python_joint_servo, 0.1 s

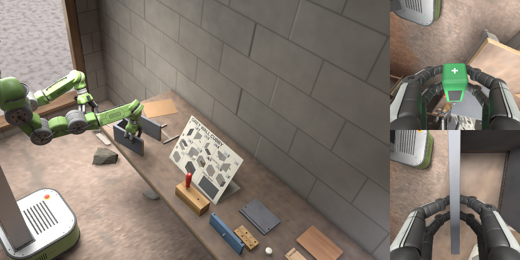R joints 15 22 58 17 50 -124 13, 601 -308 902, -1 13 -99, 96 27 2, 7, tips 18 -12 145, 18 12 146, -18 11 146, -18 -13 146. L joints -7 -2 46 66 80 -133 -97, 512 20 891, -1 -49 -87, 96 25 -16, 35, tips 19 24 146, 18 -27 145, -18 -26 145, -18 25 146. Torso joints 713. Base. Camera -189 -1561 2340, 53 51 -67, 74 -66 8
right.servo_j([0.266, 0.381, 1.017, 0.300, 0.875, -2.165, 0.228])
right.gripper.move(0.007)
right.move_thumb(0.018, -0.012, 0.145)
right.move_index(0.018, 0.012, 0.146)
right.move_middle(-0.018, 0.011, 0.146)
right.move_ring(-0.018, -0.013, 0.146)
left.servo_j([-0.123, -0.029, 0.807, 1.154, 1.389, -2.320, -1.701])
left.gripper.move(0.035)
left.move_thumb(0.019, 0.024, 0.146)
left.move_index(0.018, -0.027, 0.145)
left.move_middle(-0.018, -0.026, 0.145)
left.move_ring(-0.018, 0.025, 0.146)
torso.move(0.713)
base.move(0.000, 0.000, 0.000)

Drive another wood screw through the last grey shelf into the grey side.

right.servo_j([0.258, 0.373, 1.012, 0.300, 0.876, -2.159, 0.226])
right.gripper.move(0.000)
right.move_thumb(0.018, 0.023, 0.122)
right.move_index(0.018, -0.035, 0.108)
right.move_middle(-0.018, -0.036, 0.108)
right.move_ring(-0.018, 0.035, 0.108)
left.servo_j([-0.127, -0.039, 0.809, 1.173, 1.379, -2.307, -1.710])
left.gripper.move(0.020)
left.move_thumb(0.018, -0.014, 0.125)
left.move_index(0.016, 0.023, 0.116)
left.move_middle(-0.018, 0.024, 0.115)
left.move_ring(-0.018, -0.024, 0.115)
